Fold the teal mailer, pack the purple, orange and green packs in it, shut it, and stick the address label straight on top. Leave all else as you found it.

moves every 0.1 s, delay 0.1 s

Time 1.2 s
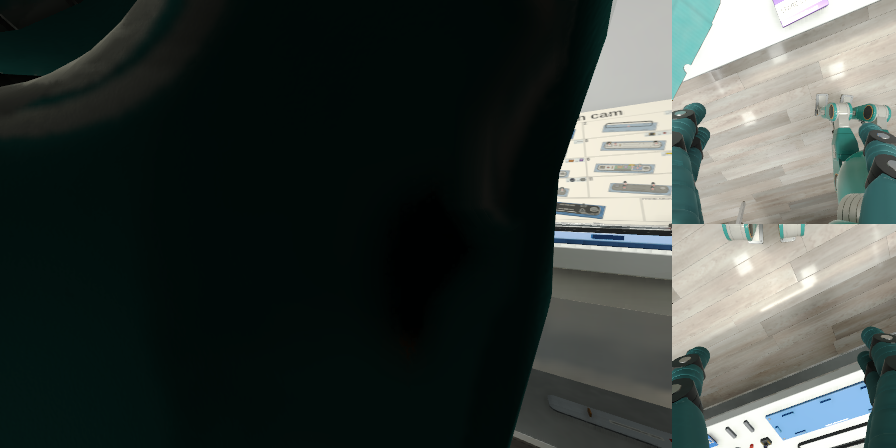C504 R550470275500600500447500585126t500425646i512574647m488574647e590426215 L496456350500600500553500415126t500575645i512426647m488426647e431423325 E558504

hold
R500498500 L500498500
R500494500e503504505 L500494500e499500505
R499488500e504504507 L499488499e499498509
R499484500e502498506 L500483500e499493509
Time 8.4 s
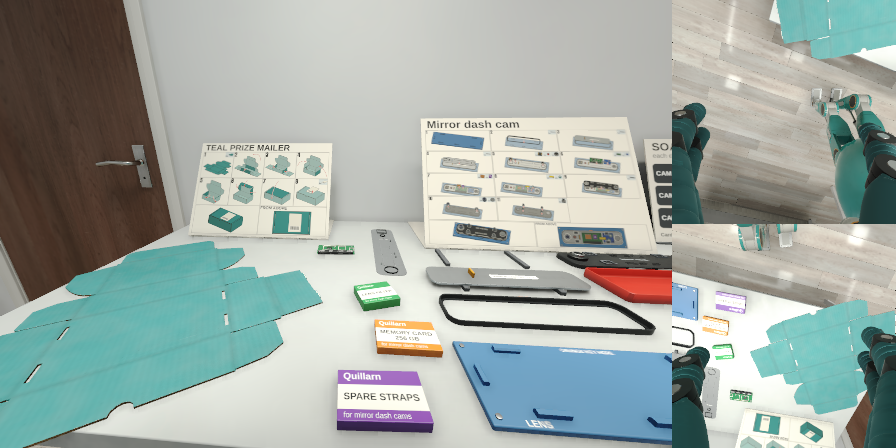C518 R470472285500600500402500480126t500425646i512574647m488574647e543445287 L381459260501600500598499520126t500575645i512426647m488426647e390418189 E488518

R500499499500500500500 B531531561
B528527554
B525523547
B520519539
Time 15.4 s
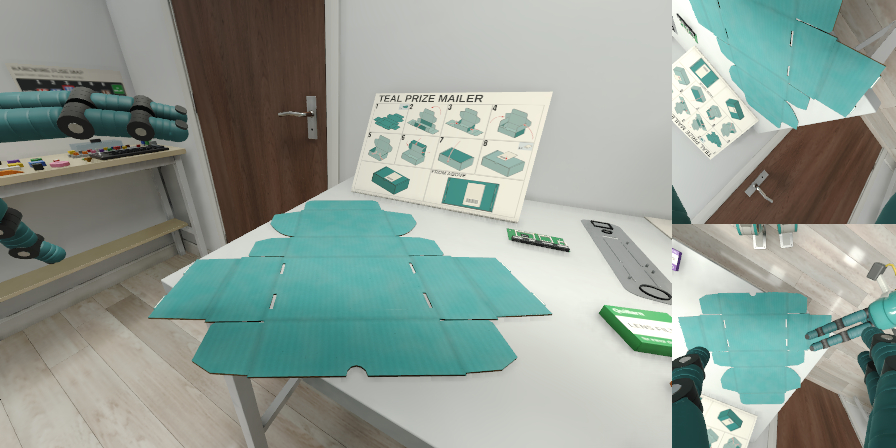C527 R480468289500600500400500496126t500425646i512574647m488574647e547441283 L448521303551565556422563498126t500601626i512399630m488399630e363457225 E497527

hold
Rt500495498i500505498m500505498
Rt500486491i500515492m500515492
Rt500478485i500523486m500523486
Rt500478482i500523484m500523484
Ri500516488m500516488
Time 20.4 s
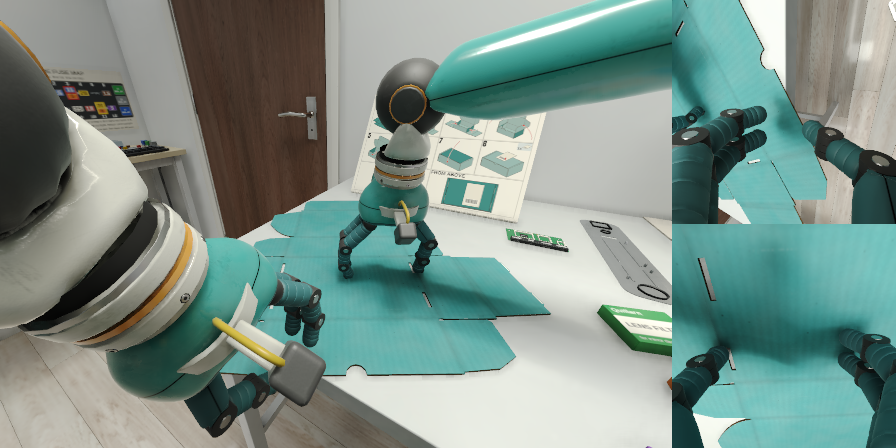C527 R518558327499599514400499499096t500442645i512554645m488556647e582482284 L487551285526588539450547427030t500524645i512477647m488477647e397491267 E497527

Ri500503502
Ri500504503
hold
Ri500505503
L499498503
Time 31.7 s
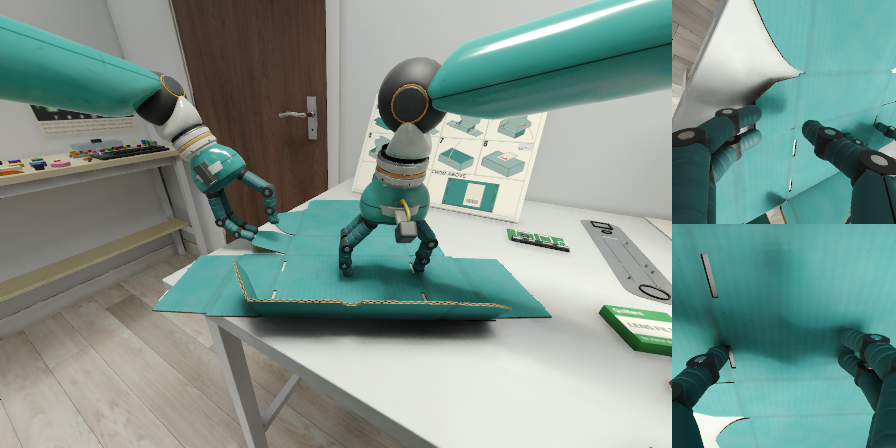C527 R519557327499599514400499500096t500443646i512555646m488556647e582482284 L465548349553585500585447498034t500524646i512474647m488473647e418483278 E497527

Ri500500502 L518490499499501494500i500511497m500512497e501498501
L518494499
L511496500i500503500
Rt500504500i500500502 L498496500i500498502m500499502
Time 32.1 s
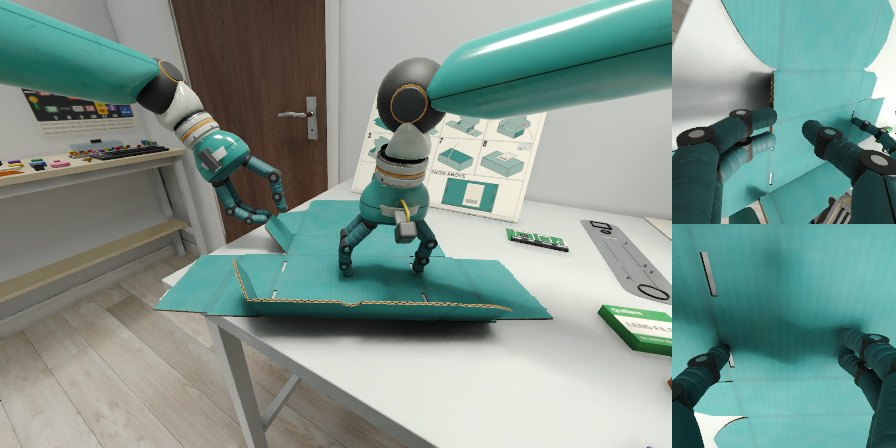C527 R519557327499599514400499500095t500444646i512555646m488556647e582482284 L469543349558582499582442498020t500524646i512487643m488487643e417481279 E497527

Ri500500502 L484501500i500495503m500496503
L475510501500500500500i500493502m500493502
L475518502i500493502m500493502
Ri500500503 L482519502500500499500i500494501m500494501
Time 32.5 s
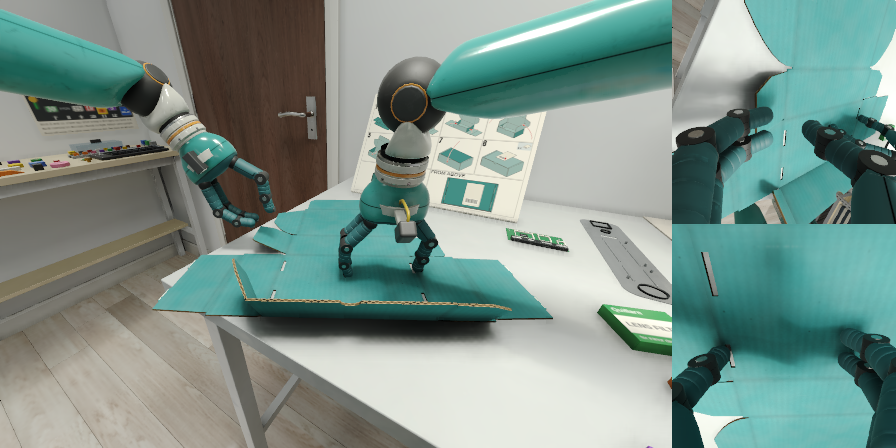C527 R519557327499599514400499499095t500444645i512556646m488556647e582482284 L462545348558582499582442498026t500524646i512482646m488482646e414481278 E497527

Rt500502501 L490515501
hold
Rt500502500i500501502 L499503501
hold
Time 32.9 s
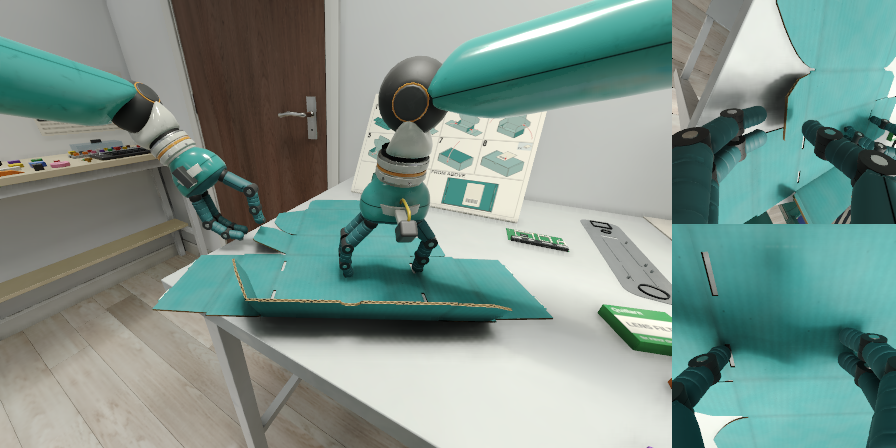C527 R519557327498599514400498499094t500444646i512555647m488556647e582482284 L458549348559581499581441498030t500524646i512477647m488477647e415485277 E497527

Rt500501500i500502501
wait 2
L499503501
Rt500500501i500503501 L500504501
Rt500500501 L500504501
Rt500499500
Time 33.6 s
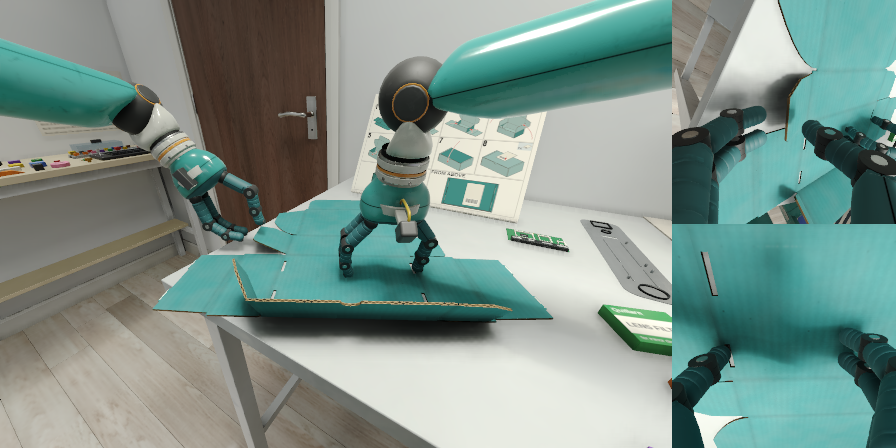C527 R519557327498599514400499499094t500444646i512555647m488556647e582482284 L458550348559581499581441498030t500524646i512477647m488477647e415485277 E497527

hold
Ri500504501
L501503502
L504506504499500498500
Ri500505501 L508509506499501497500
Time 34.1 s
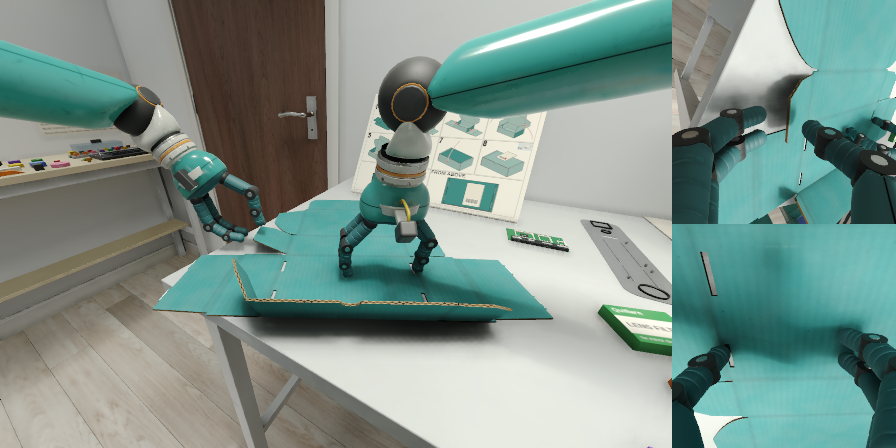C527 R519557327498599514400499499094t500444646i512555647m488556647e582482284 L459550349559581499581441498030t500524646i512477647m488477647e415486277 E497527

Rt500499500 L512510507500501496500
L515508506500500495500
Rt500498500 L513504502500500495500
Ri500506501 L507502501500500497500e513503501
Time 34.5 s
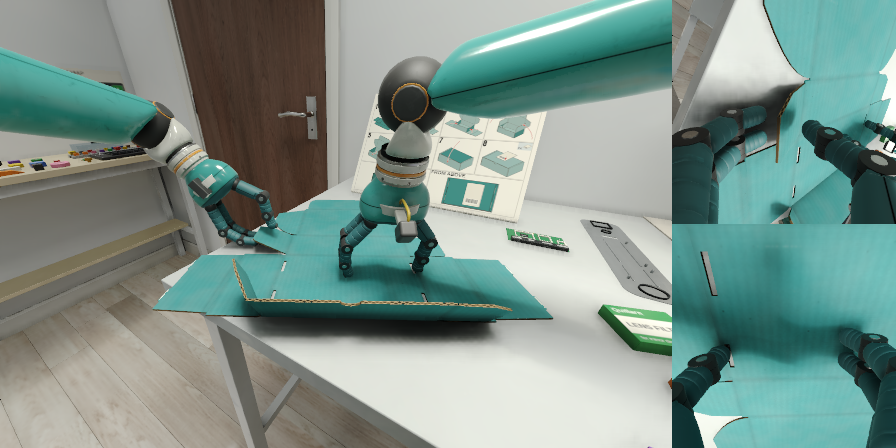C527 R519557327498599514400499499094t500444646i512555647m488556647e582482284 L464553350564577498577436498030t500524646i512477647m488477647e429490279 E497527

hold
Ri500506501 L501501501
Ri500506500
Rt500498499
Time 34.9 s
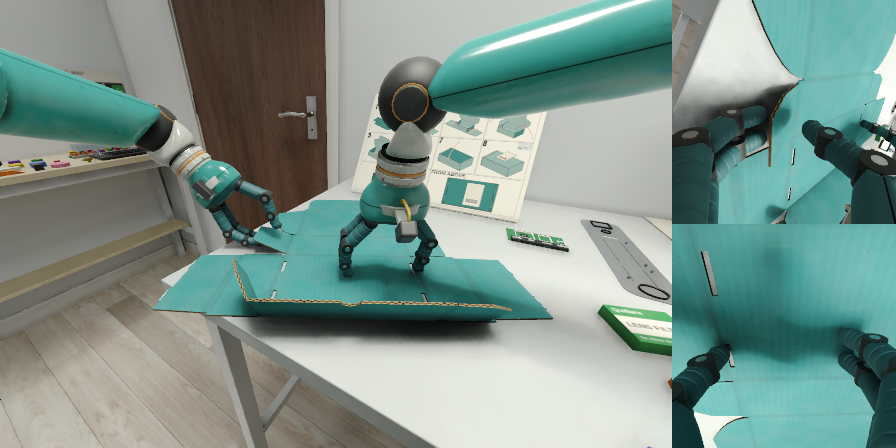C527 R519557327498599514400499499095t500443646i512555647m488556647e582482284 L465553350565576498576434498030t500524646i512477647m488477647e433491279 E497527

L500503502500499499500e491501499
Ri500507501 L502503502502498498500e468502495
Ri500506501 L504501501504496496500
Ri500506501 L506498501505495495500
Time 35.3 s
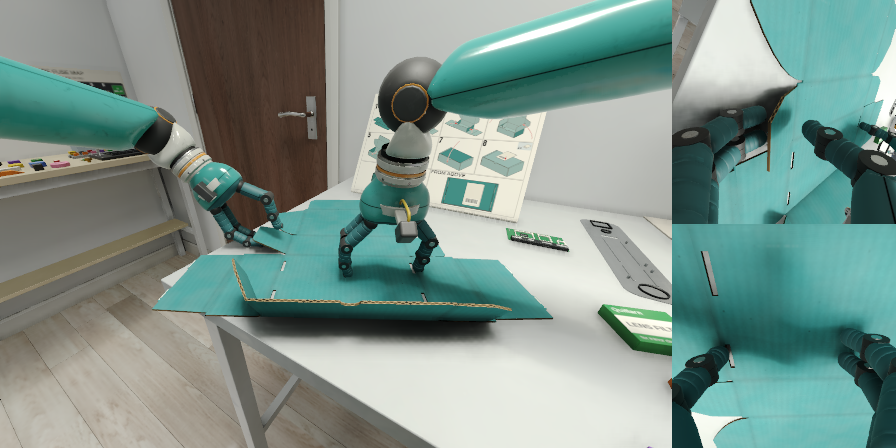C527 R519557327498599514400499499096t500443645i512556646m488556647e582482284 L466554351567574501574433498030t500524646i512477647m488477647e426491279 E497527

Rt500499501i500506501 L506499500504496495500
hold
Ri500507501 L500501501501499499500
hold
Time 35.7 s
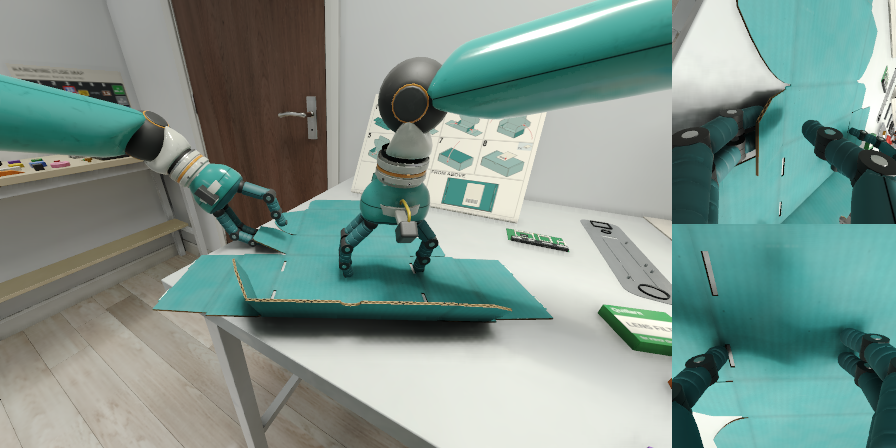C527 R519557327499599514400499499096t500442645i512555646m488556647e582482284 L468553351570570508571429498030t500524646i512477647m488477647e414492275 E497527

hold
Lt500494500i500506500m500505500
hold
Lt500494500i500506500m500506500
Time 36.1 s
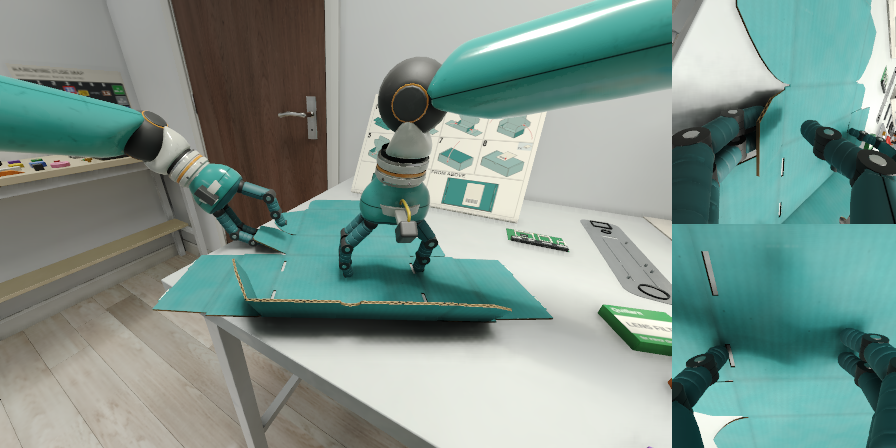C527 R519557327499599514400499499096t500442646i512555646m488556647e582482284 L468553351571570509571429498026t500522646i512479647m488479647e413492275 E497527

Rt500500499 Lt500494500i500506500m500506500
Rt500501500i500508501 Lt500495500i500506500m500506500
Rt500501500 Lt500494500i500506500m500506500
Rt500500501 Lt500494500i500507500m500506500
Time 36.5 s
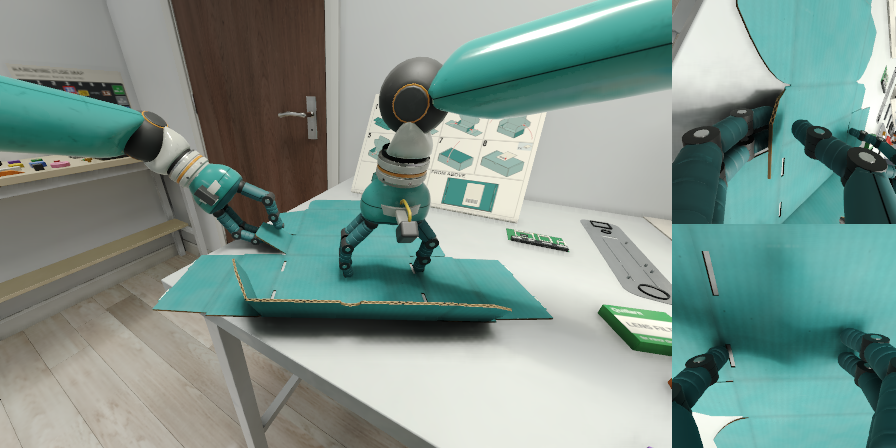C527 R519557327498599514400498499096t500443645i512556647m488556647e582482284 L468553351571570509571429498012t500515646i512485647m488486647e413492275 E497527

Ri500507500 Lt500495500i500507500m500506500
Lt500494499i500507499m500506499
Lt500495500i500501499m500507499
Lt500492496i500508496m500507497
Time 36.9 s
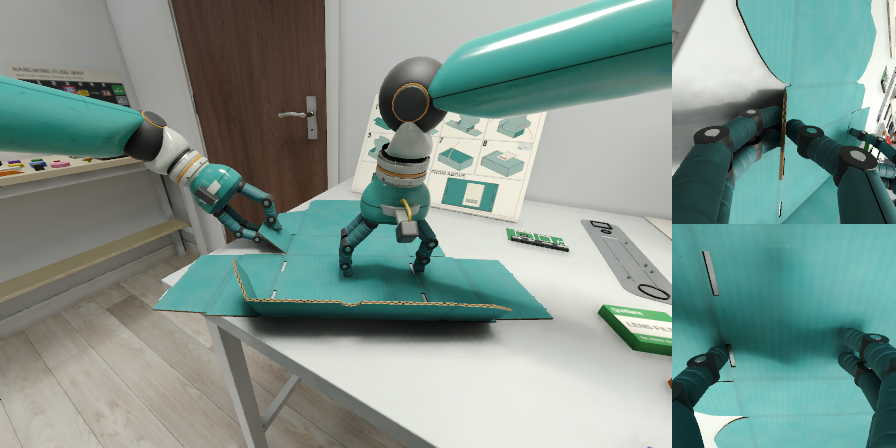C527 R519557327499599514400499499096t500443646i512556647m488556647e582482284 L468553351571570509571429498000t500509646i512491647m488491647e414492275 E497527

Ri500508500 Lt500481489i500517492m500515492
L500501501501500499500t500472480i500525486m500524486
Rt500500499 L499500500505501498500t500472481
L498499498510502497500i500525486m500524486
L498498496516503495500m500524487
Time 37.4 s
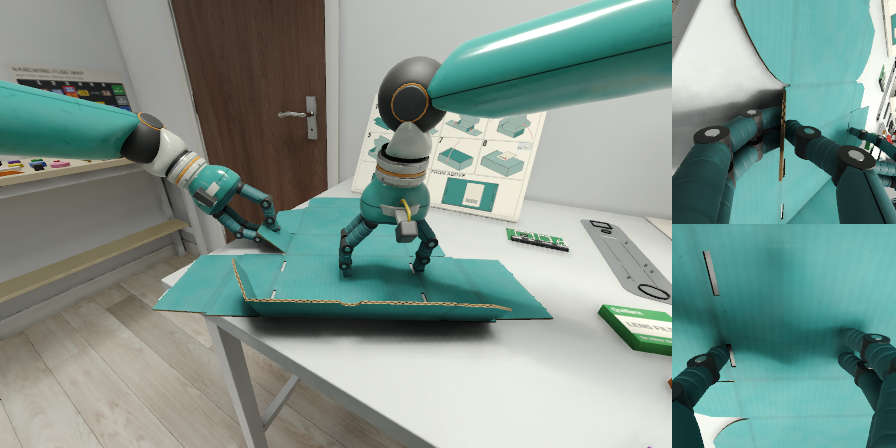C527 R519557327499599514400499499096t500443645i512556646m488556647e582482284 L468552350572569512570428493000t500506644i512493646m488493646e411492274 E497527

L497497494519504494500
L497497494520506494500
L497498494521507494500
Rt500499501 L497499494521507494500
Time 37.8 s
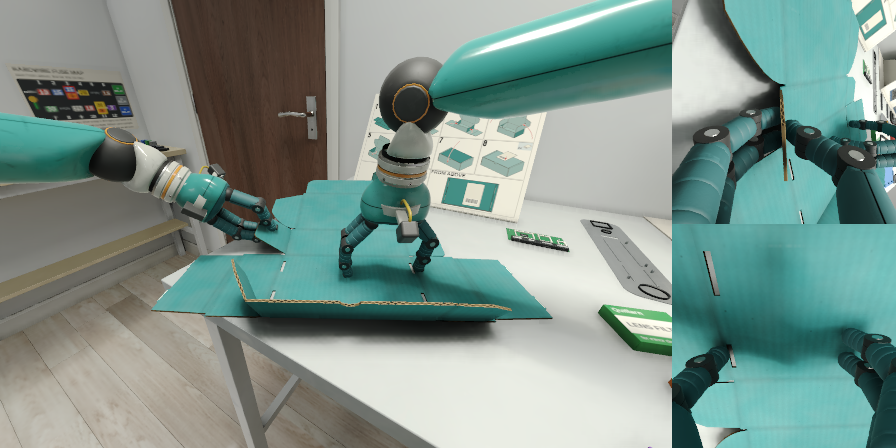C527 R519557327498599514400499499096t500443645i512557646m488556647e582482283 L467551348578558525563429468000t500506644i512492647m488494646e399497266 E497527

Ri500506501 L497499494520507494500
L497500494520508494500i500527485m500521488
L497500494521508495500
L497501494521508497500
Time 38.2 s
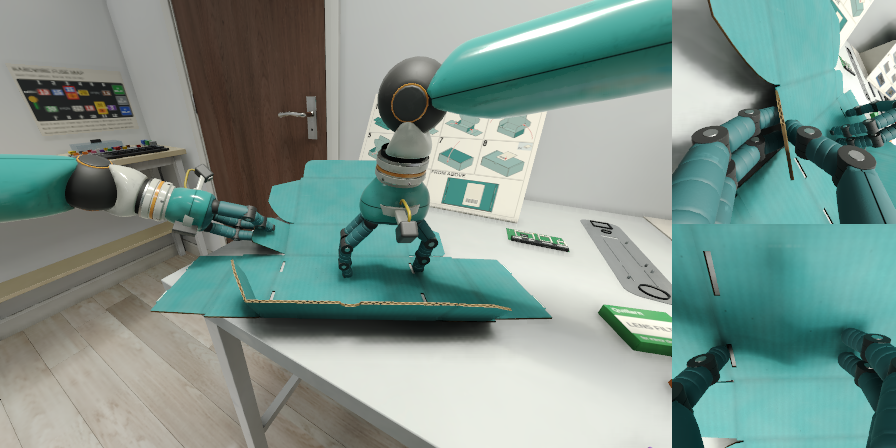C527 R519557327499599514400499498096t500443646i512557646m488556647e582482284 L466550345585543532553438442000t500507645i512491647m488495646e395506259 E497527

Ri500506501 L498501494521509498500
Rt500498500 L498501495521510498500t500472481i500529485m500519489
L498502495520509499500
L498502495520509500500
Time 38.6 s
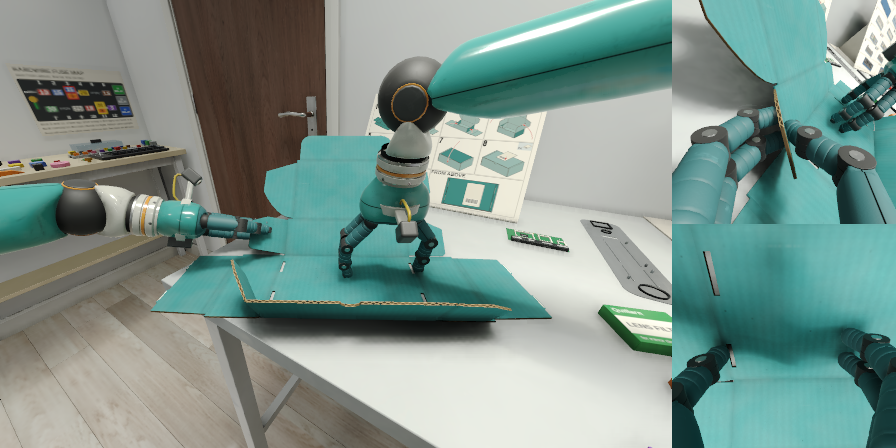C527 R519557327499599514400499498096t500443646i512556647m488556647e582482284 L466550343590530533543458420000t500507645i512490647m488496645e396515254 E497527

L499502495521509501500
L499503496521509501500
L499503496521509502500m500517491
L500502497522509503500e506502503
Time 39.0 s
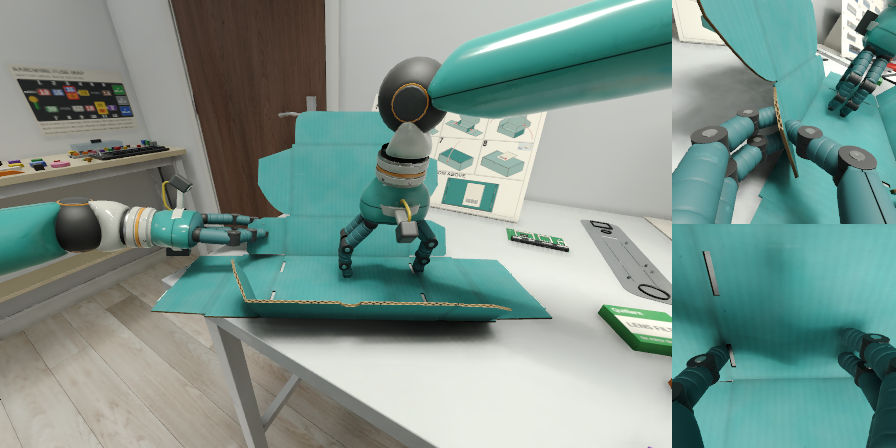C527 R519557327499599514400499498096t500443646i512556647m488556647e582482284 L465550341593520530534484407000t500508645i512490647m488497645e399520251 E497527

L500502497522509504500
L501502497521508505500
L501502498520507506500
L501502499517505505500
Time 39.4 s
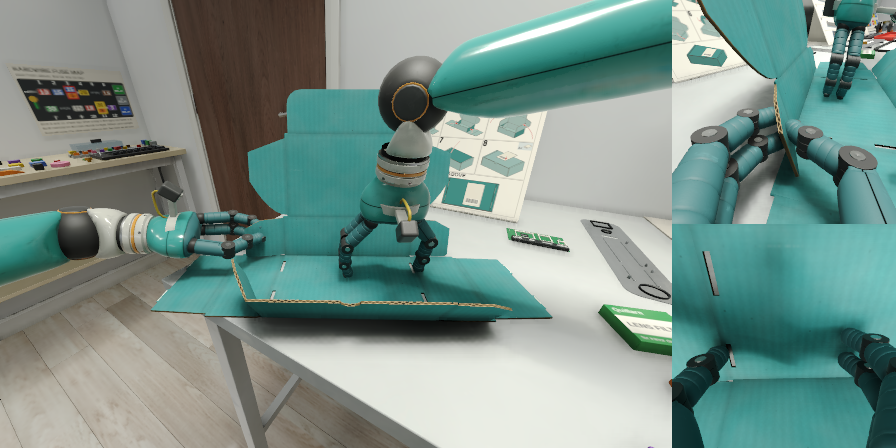C527 R519557327499599514400499498096t500443646i512556647m488556647e582482284 L464550339595516526524515404000t500508645i512490646m488497645e402521252 E497527

L502502499513504504500
L502501500
hold
L502501502501501502500
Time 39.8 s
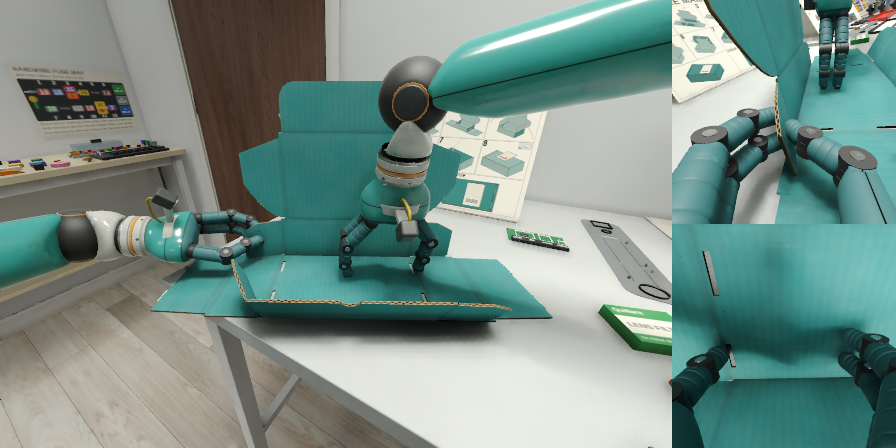C527 R519557327499599514400499498096t500443646i512556647m488556647e582482284 L464551338596515525519529406000t500508645i512490646m488497645e403522252 E497527

Lt500470480i500529485m500515491
Ri500506500
hold
L503501500499501503500t500480488i500520491m500510494
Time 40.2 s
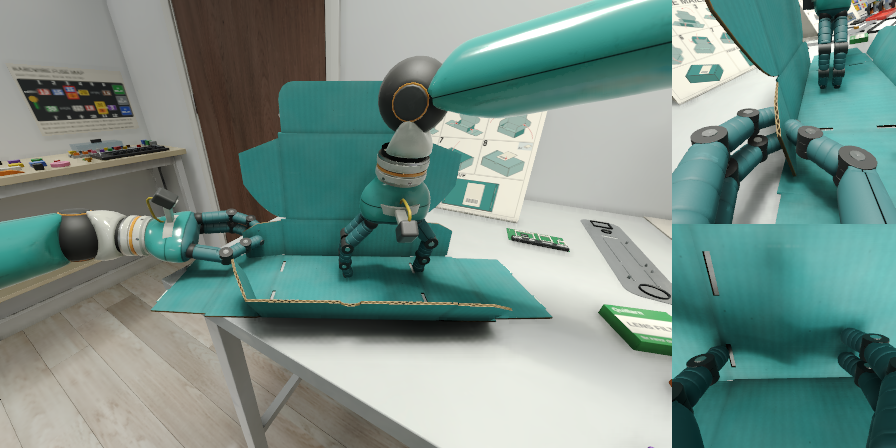C527 R519557327499599514400499498096t500443646i512556646m488556647e582482284 L464551338596515524519530406000t500508645i512490646m488497645e403522252 E497527

L503503493497502505500t500495498i500505499m500502499
R501516497500501496500 L503504488495504509500t500501500i500499500m500499500
L501505487491506513500t500502500i500498500m500498500
L498504489488508516500t500503499i500498499m500497499
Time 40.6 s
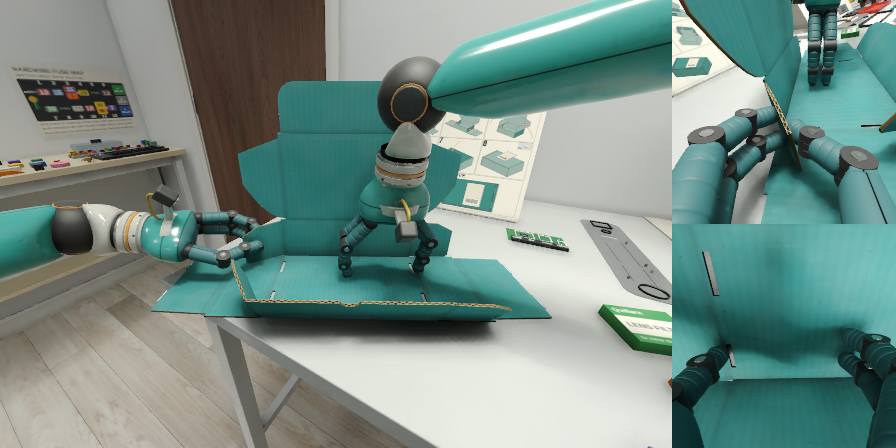C527 R519557327499599515400499499096t500443646i512556646m488556647e582482284 L465551334595524519513526404003t500510646i512487647m488495646e400521251 E497527

Rt500499499i500506501 L495502490486509518500t500504499i500498499m500493500
L495499490486509518500t500514499i500492498m500482500
L495498491488508516500t500524499i500484497m500476501
Rt500499500 L496498492491507512500t500528499i500473497m500473501e498478513
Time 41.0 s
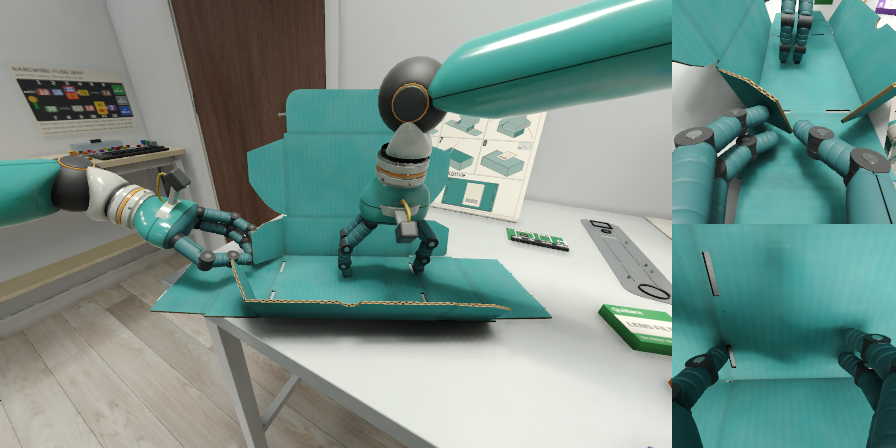C527 R519557327498599515400499499096t500443645i512556646m488556647e582482284 L463552328586551499495506400031t500525645i512474647m488480646e396509258 E497527

L497499492494504508500t500526500i500465496m500472500e496486505
L498500492t500524500i500461494m500472500e495495499
L499500495499501501500t500518501i500465494m500478500e496499497
Rt500499501 L500501498i500475495
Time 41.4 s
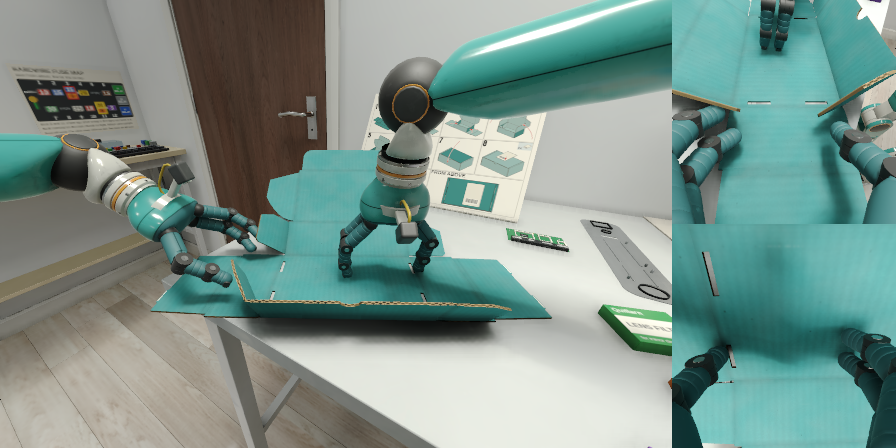C527 R519557327498599515400499499097t500443645i512556646m488556647e582482284 L462551325582557493491500400092t500553645i512437643m488450647e394505259 E497527

Li500488497
Rt500500501 L501501502500499500500i500498501
L506502502500496500500i500505503
Ri500506501 L513503500500495500500i500509505m500499500
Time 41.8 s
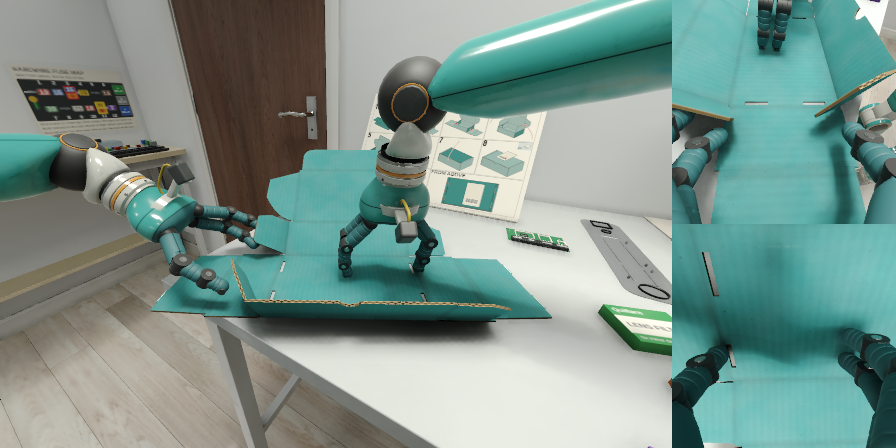C527 R519557327499599515400499499097t500442646i512556646m488556647e582482284 L462551324581558494492500400112t500560646i512420640m488442647e393505258 E497527

L521503500500496500500i500512505
L526503500500497500500i500513505
L527502500t500502500i500509504
L527502500t500500499i500511503
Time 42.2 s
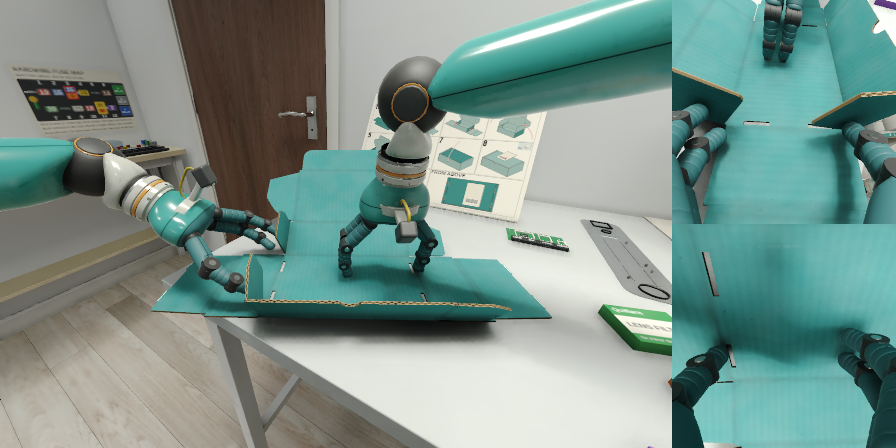C527 R519557327499599515400499499097t500442646i512556646m488556647e582482284 L473552324582558499498500400107t500561646i512431645m488441647e395507258 E497527

L527501501
L526501501t500499500i500506500
L522501501t500498501i500503500m500503500
Ri500506501 L516501501t500486502i500511502m500512501e507499505
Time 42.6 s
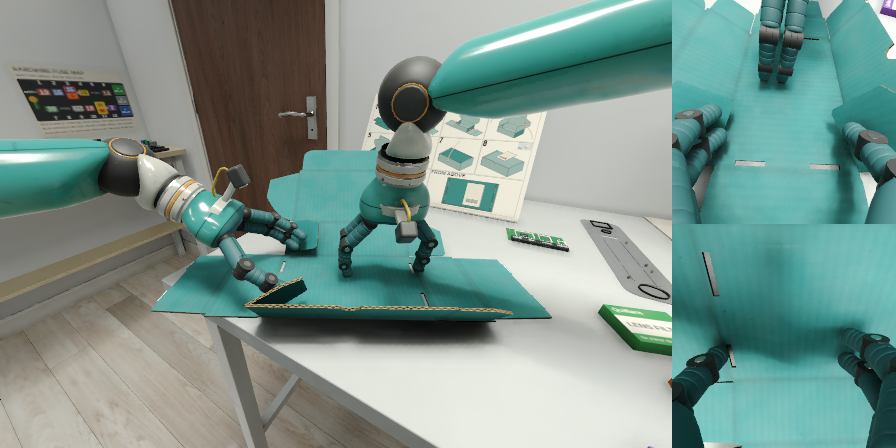C527 R519557327499599515400499499096t500443646i512556646m488556647e582482284 L483552324582558498498500400102t500560645i512440647m488442647e399509260 E497527

Rt500501500 L507501501t500477501i500517502m500518501e503498503
L499501501t500483500i500513501m500511501e499499500
L492502502t500497500i500504500m500501501e496500498
L482501502t500509500i500496499m500493500e492499496
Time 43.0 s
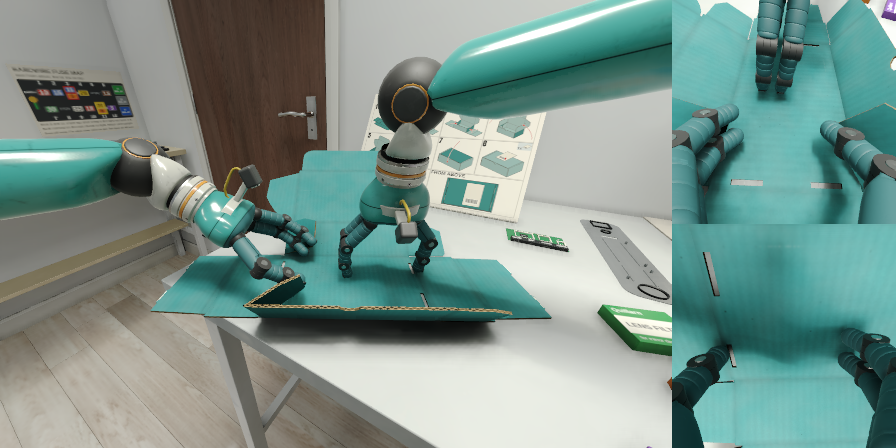C527 R519557327499599515400499499096t500443646i512557647m488556647e582482284 L484552324582558498498500400068t500540647i512454648m488456648e399508261 E497527

L469499502t500512500i500493499m500491499e486497492
Ri500505501 L460497502500501500500t500511499i500492499m500492499e482494491
L459495501502503502500t500508499i500493499m500494499e482490492
L464491499506507506500t500507499i500498499m500498499
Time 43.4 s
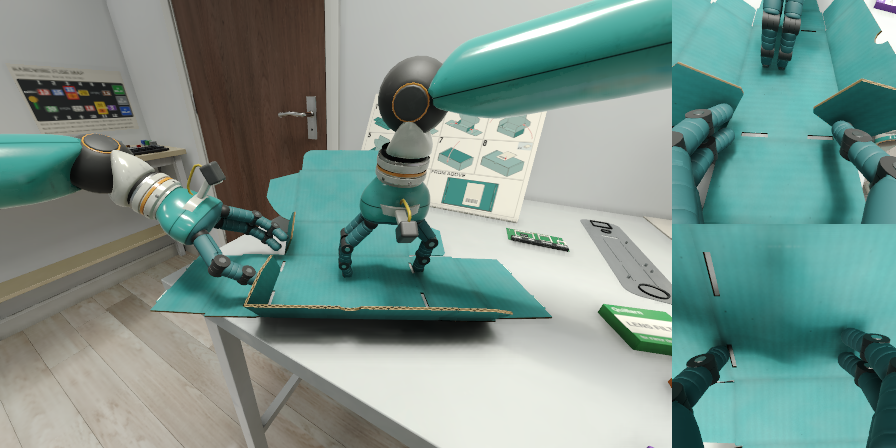C527 R519557327499599515400499499096t500443646i512556647m488556647e582482284 L470551324581558498497501400088t500552646i512447647m488447647e394506258 E497527

L473485498511511510500t500507499i500495499m500495499
L481483496513514513500
L485483495514516514500m500496500
L486483495515516515500t500501500i500498500
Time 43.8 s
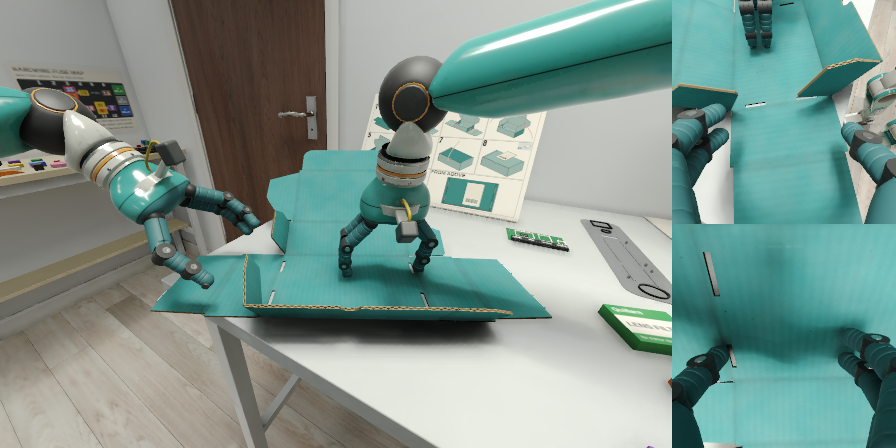C527 R519557327499599515400499499096t500443646i512557647m488556647e582482284 L459544322571571496479516404100t500560645i512442646m488442647e388499257 E497527

L486484495514516514500
L487485496512514512500
Ri500504501 L491489498509510509500
L495494499505506506500
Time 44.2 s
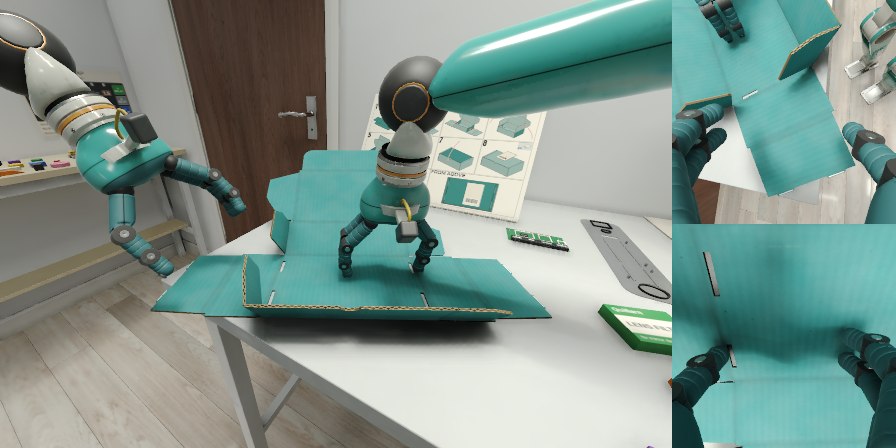C527 R519557327499599515400499499096t500443646i512556647m488556647e582482284 L453537320555584498454528416102t500560645i512441646m488441647e383490257 E497527

L498498500502503503500
hold
hold
R501508497t500498500i500506501m500502500 L501500502501504501500t500497500i500502500m500501500
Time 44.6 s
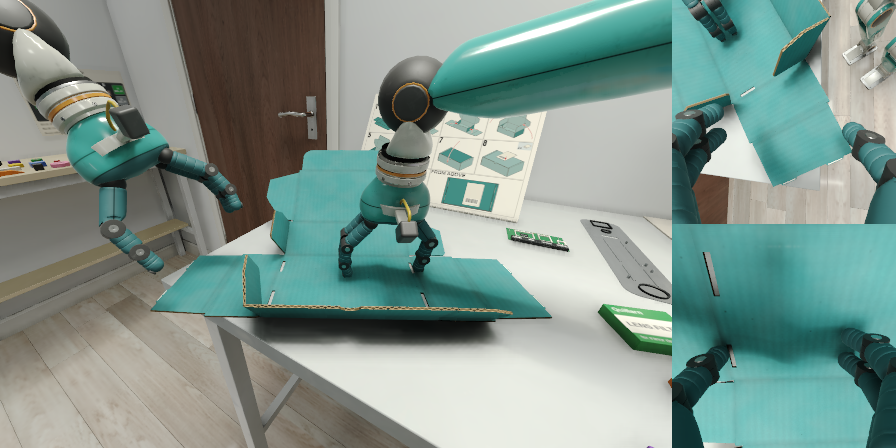C527 R519557327499599515400499499096t500443646i512556647m488556647e582482284 L453536319551586499450529419102t500560645i512441646m488441647e383487257 E497527

R502497497t500491499i500513500m500508500 L504498503503509502500t500493500i500505500m500505500
R501478496i500513500 L508495503506516505500t500494500i500505500
R501457497t500495500i500507499 L511492502509521507500i500505500m500505500
R504450495499502499500i500498500e506470499 L513492502510524508500i500505500m500505500
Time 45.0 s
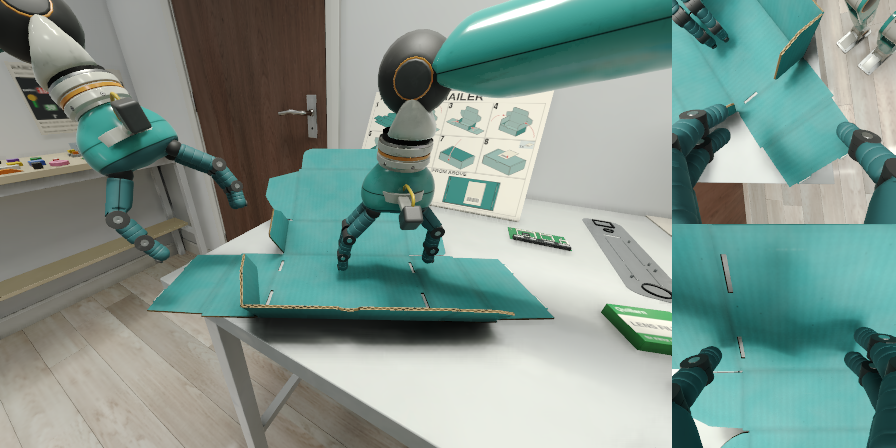C527 R519550325501599514400501499113t500435645i512569647m488563647e583479284 L455534319546589497435531431092t500555645i512445646m488445647e385486259 E497527

R507457493497505502500i500495500e511474497 L513495502509525508500t500499500
R513470491495512507500 L513495503509524508500t500498500m500503500
R520485487492518511500i500498500 L513495503509524508500t500501500m500501500
R524494484491522514500 L516494502509524509500t500495500i500505500m500505500e517488514
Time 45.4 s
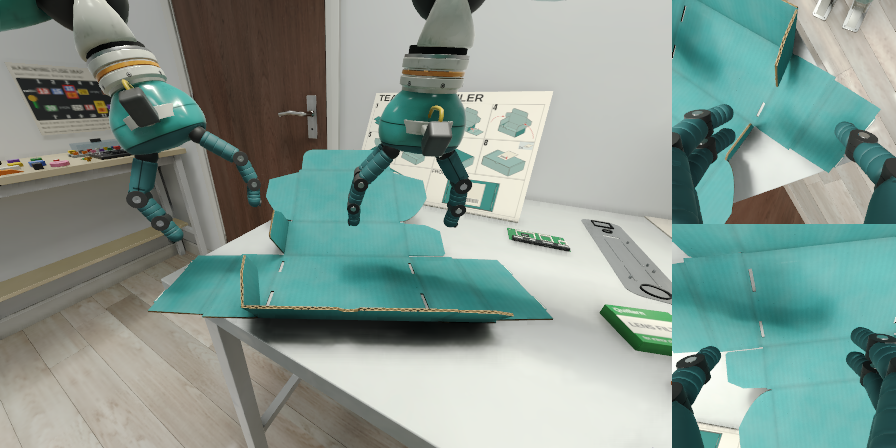C527 R524533322496599510401495512112t500435645i512564647m488563647e589469282 L460531321534594496412530464087t500553645i512449646m488449647e392482265 E497527

R525498483491523515500 L519495502509523509500t500498500i500501500m500501500
R525499483490524516500 L528497502507520510500t500495500i500504500m500504500
R524499484490524516500 L537500502505515511500t500500501i500498500m500498500
R522501485489523515500 L546502502502508511500t500501500
